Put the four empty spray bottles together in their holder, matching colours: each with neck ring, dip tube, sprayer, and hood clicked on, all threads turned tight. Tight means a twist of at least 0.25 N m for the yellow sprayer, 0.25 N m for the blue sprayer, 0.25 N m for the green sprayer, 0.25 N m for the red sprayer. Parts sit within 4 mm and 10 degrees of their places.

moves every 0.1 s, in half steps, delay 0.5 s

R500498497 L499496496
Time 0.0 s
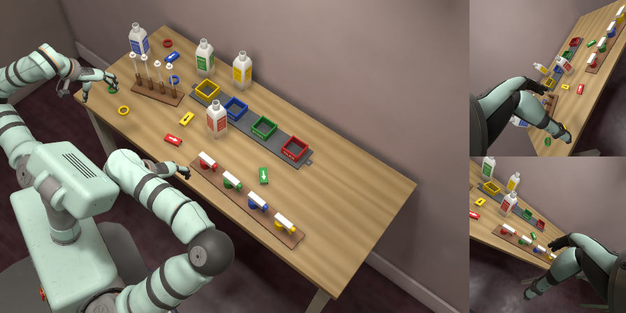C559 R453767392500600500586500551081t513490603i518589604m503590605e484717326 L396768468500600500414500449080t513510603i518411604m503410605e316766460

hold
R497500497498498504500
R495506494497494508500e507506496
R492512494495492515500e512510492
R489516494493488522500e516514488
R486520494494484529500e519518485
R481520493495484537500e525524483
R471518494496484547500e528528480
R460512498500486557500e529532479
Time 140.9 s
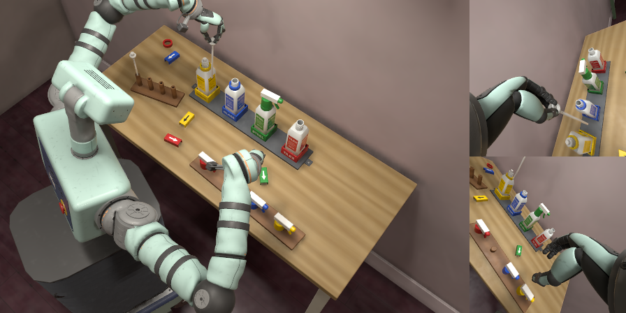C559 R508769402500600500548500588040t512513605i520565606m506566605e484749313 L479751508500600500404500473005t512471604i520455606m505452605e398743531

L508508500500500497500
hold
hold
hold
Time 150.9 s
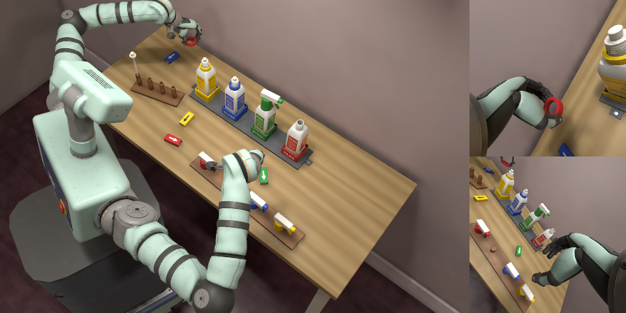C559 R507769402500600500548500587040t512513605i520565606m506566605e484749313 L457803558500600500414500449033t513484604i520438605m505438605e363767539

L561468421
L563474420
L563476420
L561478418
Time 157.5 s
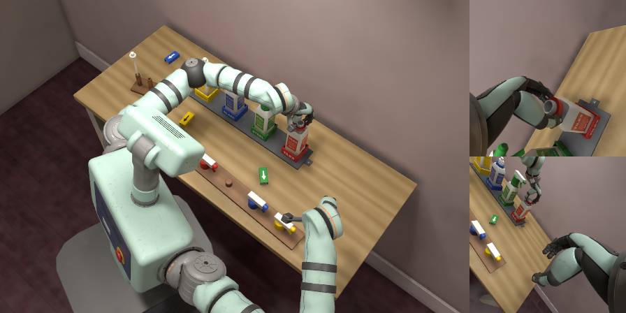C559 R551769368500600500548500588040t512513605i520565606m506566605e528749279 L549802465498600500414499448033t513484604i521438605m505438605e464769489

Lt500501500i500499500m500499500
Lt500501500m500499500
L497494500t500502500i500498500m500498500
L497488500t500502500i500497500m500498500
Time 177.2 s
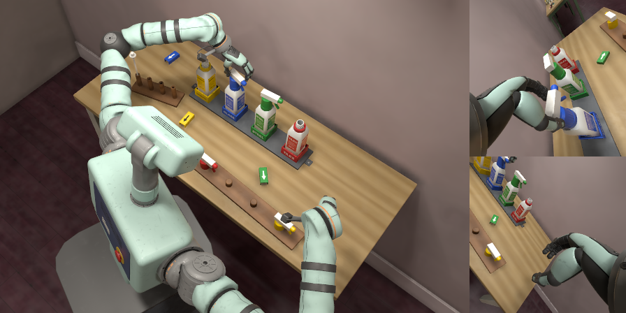C559 R551769369500600500548500588040t512513605i520565606m506566605e528749279 L498790506500600500402500521050t513492605i519429605m506430605e404756504

L442490517500462500500
L441498518500462500500
L442500519501464501500
L442502519501462501500
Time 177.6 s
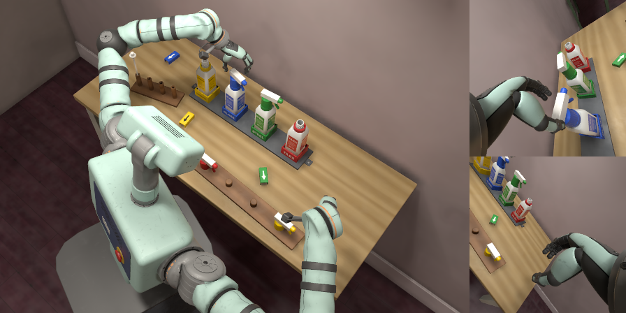C559 R551769369500600500548500588040t512513605i520565606m506566605e528749279 L496783507500600500400500500051t512493605i520429605m506429605e401752503

L441502518500462500500
L441502518500464500500
L441504518500464500500
L441504518499462501500
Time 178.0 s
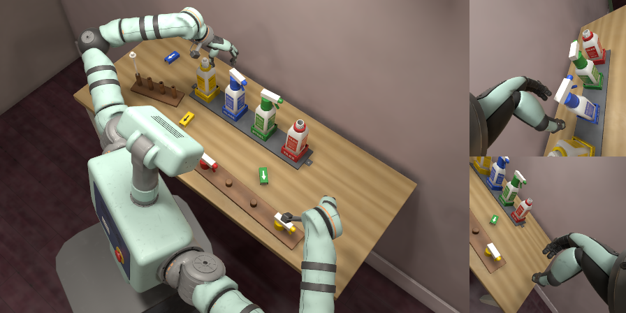C559 R551769369500600500548500588040t512513605i520565606m506566605e528749279 L485780511501600500404500472051t513493605i520429605m506429605e389747498

L442504519500462503500
L442504519501462501500e473490473
L441504518500462500500e475492475
L441504518500464500500
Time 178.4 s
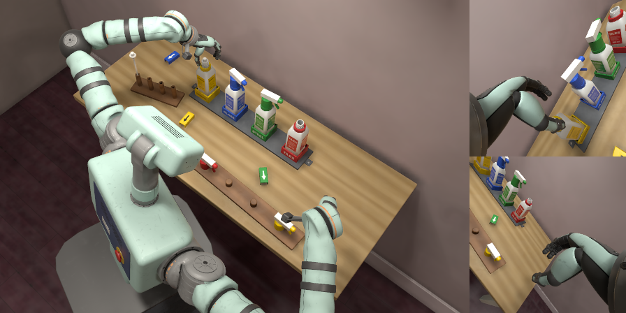C559 R551769369500600500548500588040t512513605i520565606m506566605e528749279 L472781515501600500416500446051t513493605i520429605m506429605e379743491

L441504518501464501500
L441504518501462501500
L442504517500462500500
L444504518499462501500
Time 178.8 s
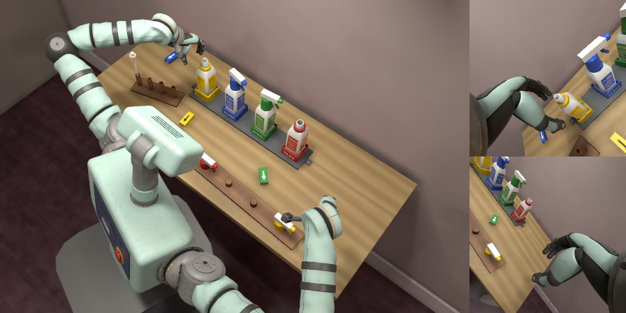C559 R551769369500600500548500588040t512513605i520565606m506566605e528749279 L459783520500600500435500424051t513493605i520429605m506429605e371739483

L442504519499462501500
L441504518500462500500
L441504518501464501500
L441504518501464501500e498492486
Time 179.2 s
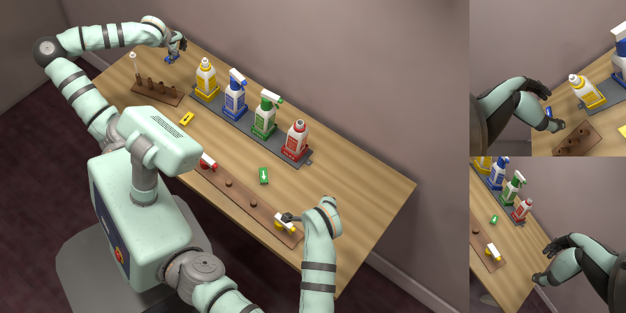C559 R551769369500600500548500588040t512513605i520565606m506566605e528749279 L446784524500600500460500409051t513493605i520429605m506429605e366736477

L441504518500462500500
L441504518500462500500
L444504518501462501500
L442506517501462501500
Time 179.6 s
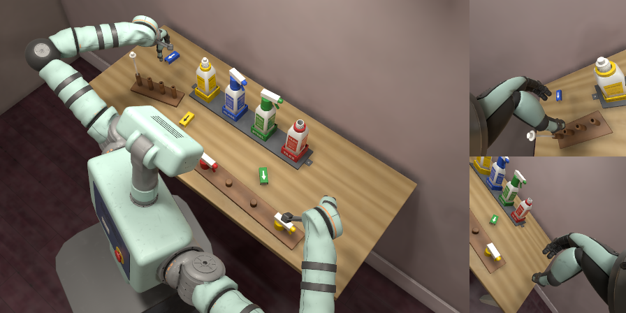C559 R551769369500600500548500588040t512513605i520565606m506566605e528749279 L434786528501600499488499401051t513493605i520429605m506429605e364732471

L442508517500462500500
L447516515500464500500e508496506
L454520514500468503500e508500512
L473512508500480503500
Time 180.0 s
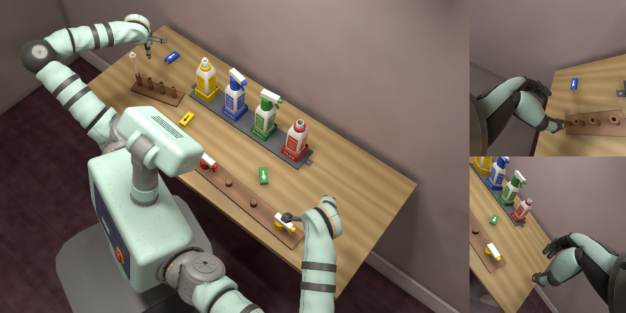C559 R551769369500600500548500588040t512513605i520565606m506566605e528749279 L421787533501600500516499401051t513493605i520429605m506429605e364730467

L491502502
hold
hold
hold
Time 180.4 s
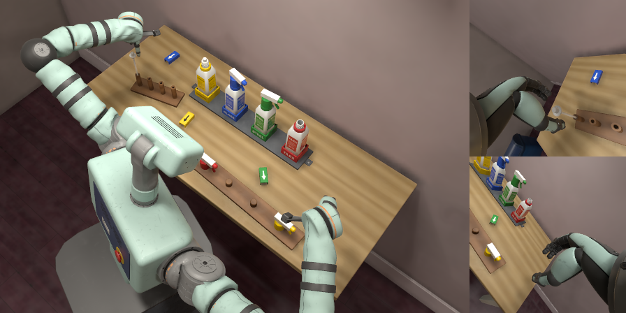C559 R551769369500600500548500588040t512513605i520565606m506566605e528749279 L409790537501600500544500410051t513493605i520429605m506429605e365727466

hold
hold
hold
L500512497t500497500i500503500m500503500
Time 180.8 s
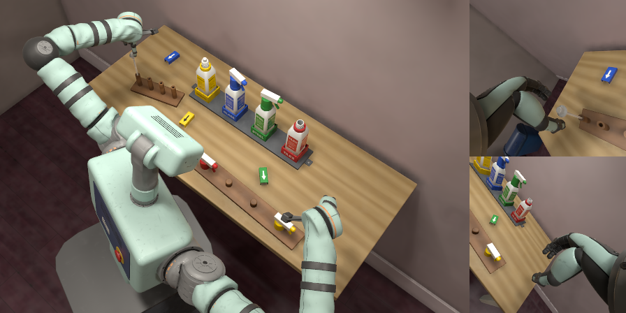C559 R551769369500600500548500588040t512513605i520565606m506566605e528749279 L406792538500600500552500414051t513493605i520429605m506429605e366727468

L500524497t500492500i500509500m500509500
L499522499501500499500t500488500i500512500m500512500
L499516499t500489500i500510500m500506500
L499508499t500496500i500505500m500505500
L499504499t500497500i500502500
Lt500497499i500502500m500503499
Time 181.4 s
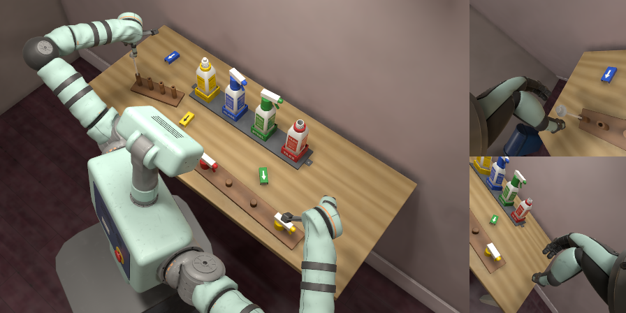C559 R551769369500600500548500588040t512513605i520565606m506566605e528749279 L406794538500600500551500414050t513492605i520429605m506430605e366727468

Lt500499500i500501500m500501500
Lt500496499i500502499m500503499
Lt500500501i500499500m499500500
Li500499500
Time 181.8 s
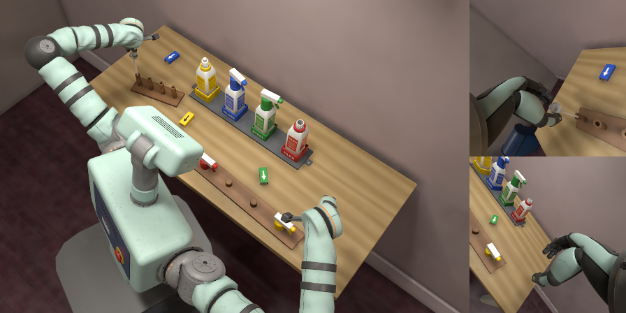C559 R551769369500600500548500588040t512513605i520565606m506566605e528749279 L406798538500600500551500414027t513481605i520441605m506440606e367728469

Lt500501500m500499500
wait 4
Le488520508
Le475538511
Le475544511
Le478544512
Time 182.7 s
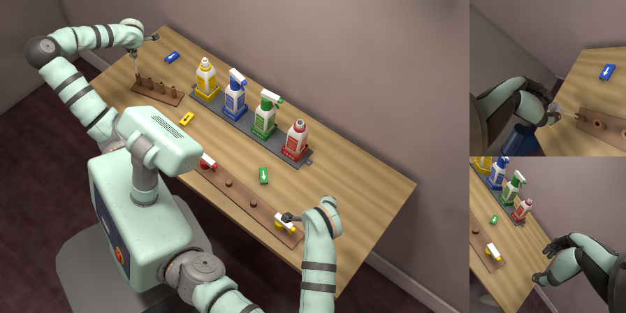C559 R551769369500600500548500588040t512513605i520565606m506566605e528749279 L406798538500600500551500414023t513479604i520442605m505443605e367728469

L499498499e481544512
Le484542512
Le488542511
Le492532509
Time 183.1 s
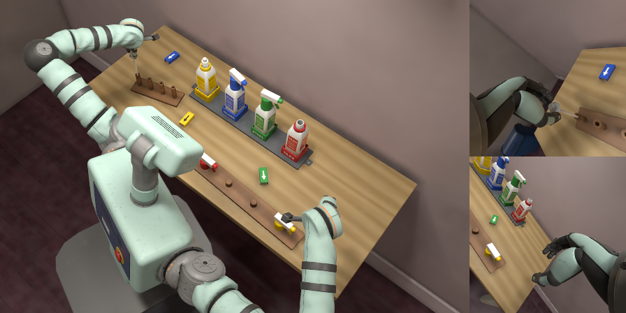C559 R551769369500600500548500588040t512513605i520565606m506566605e528749279 L406798538500600500551500414023t513479604i520442605m505443605e364732470

hold
hold
hold
hold
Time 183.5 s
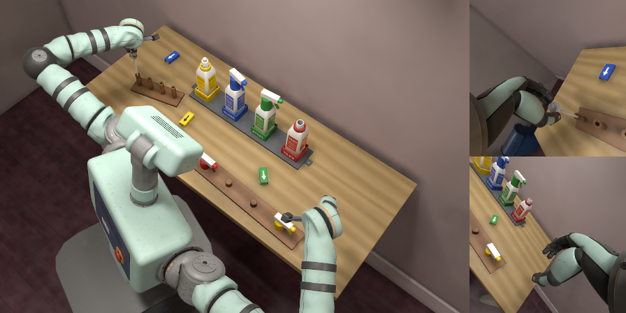C559 R551769369500600500548500588040t512513605i520565606m506566605e528749279 L406798538500600500551500414023t513479604i520442605m505443605e359742472

Lt500495500i500504500m500504500
hold
Li500504500m500504500
Lt500496500i500504500m500504500
Li500504500m500504500
Lt500496500i500504500m500502500
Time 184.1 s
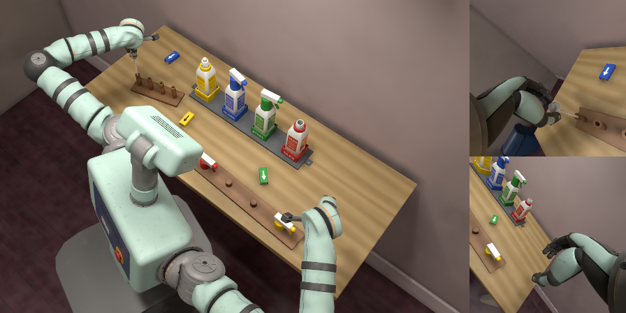C559 R551769369500600500548500588040t512513605i520565606m506566605e528749279 L406798538500600500551500414023t513479604i520442605m505443605e358746473

Lt500501500i500504500m500499500
Li500504500
Li500505500
Lt500496499i500500499m500502499
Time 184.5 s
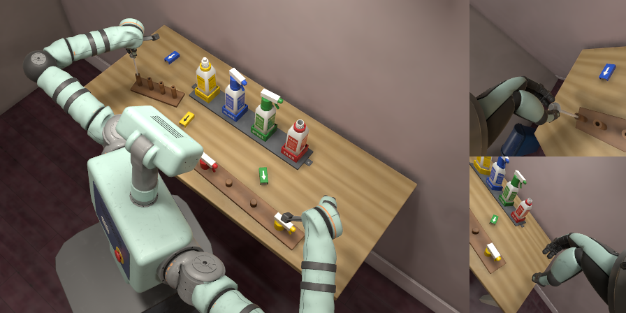C559 R551769369500600500548500588040t512513605i520565606m506566605e528749279 L406798538500600500551500414014t513474604i520447605m505447605e358746473

Lt500492498i499501499m500504499
Lt500493498m500503499
L499484499t501496499
L499466499t501496499
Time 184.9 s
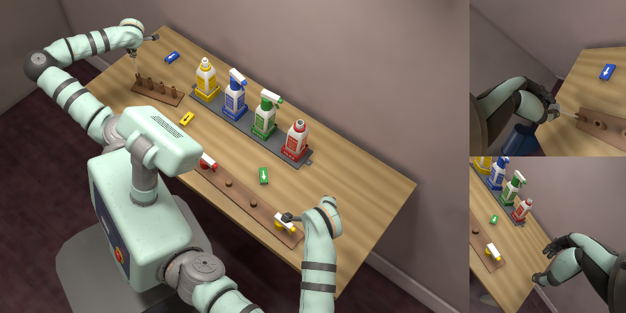C559 R551769369500600500548500588040t512513605i520565606m506566605e528749279 L406798538500600500551500414012t513474605i520452605m505447605e358746473

L500446497t501495499i500504499
L500428497500502500500t501494499m500501500e500500500
L510422491500510500500e503502503
L532422479500520500500t501493498i499505498m500502499e505498506
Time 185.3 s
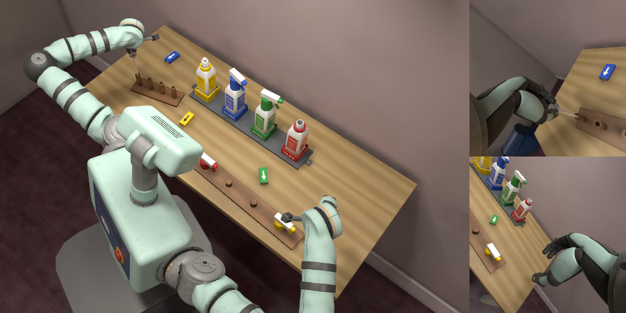C559 R551769369500600500548500588040t512513605i520565606m506566605e528749279 L406798538500600500551500414008t512472604i520451605m505450604e358746473

L556436466500526500500t501492498i498506498m500503499e512496513
L575454455500530500500t500492497m500504498e520494522
L586468450500532500500e527494530
L589474447499530499500t500491497i499506498m499505498e534494534
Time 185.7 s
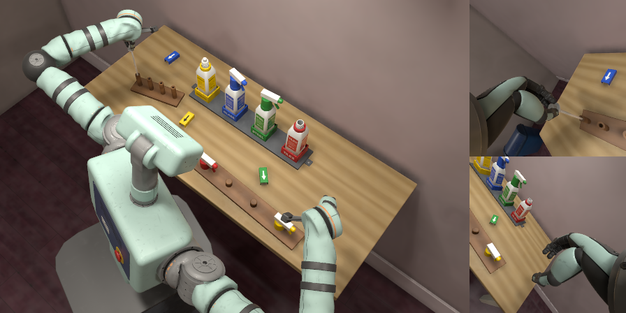C559 R551769369500600500548500588040t512513605i520565606m506566605e528749279 L406788538500600500551500414008t513471604i520451606m505450605e358745472

L589474447499530499500e542494541
L589474447499530499500e548496545
L589474447499530499500
L589476447500530500500
